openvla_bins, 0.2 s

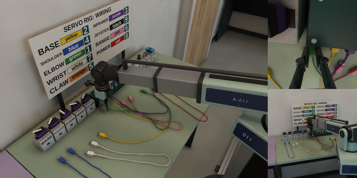R -149 91 1095, -1 76 65, 44 -58 68, 15. Base. Camera 1608, 1 -76 -65

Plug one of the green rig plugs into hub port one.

129 120 122 128 141 139 0 128 128 128
